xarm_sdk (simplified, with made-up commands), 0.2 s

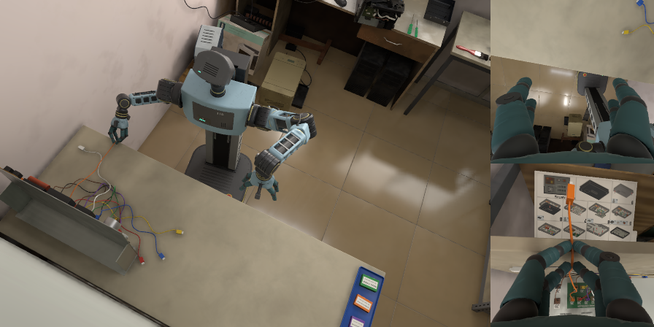R 216 -504 11, 64 -4 -77, 6 100 0, 0, tips 18 -8 132, 19 8 133, -19 8 133, -19 -9 133. L 454 299 461, 0 0 -100, 0 -100 0, 112, tips 19 66 131, 19 -66 131, -19 -66 131, -19 66 131. Base. Camera 1026 295 1730, -46 -5 -89, -28 96 8
right.set_servo_cartesian([216.1, -504.1, 11.1, 179.6, 40.0, 176.1])
right.set_gripper_position(0)
right.move_thumb(18.4, -7.7, 132.4)
right.move_index(18.6, 8.1, 132.6)
right.move_middle(-18.6, 7.9, 132.7)
right.move_ring(-18.6, -8.9, 132.6)
left.set_servo_cartesian([454.0, 299.0, 460.7, 180.0, 0.1, 0.1])
left.set_gripper_position(850)
left.move_thumb(18.6, 66.1, 131.0)
left.move_index(18.6, -66.1, 131.1)
left.move_middle(-18.6, -66.1, 131.1)
left.move_ring(-18.6, 66.1, 131.0)
base.move(0.0, 0.0, 0.0)

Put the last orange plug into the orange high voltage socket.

right.set_servo_cartesian([213.3, -504.0, 46.2, 179.6, 39.9, 178.4])
right.move_thumb(18.4, 9.2, 124.0)
right.move_index(18.6, -16.2, 119.2)
right.move_middle(-18.6, -15.5, 119.3)
right.move_ring(-18.6, 14.4, 120.2)
left.set_servo_cartesian([454.4, 299.0, 460.6, 180.0, 0.1, 0.1])
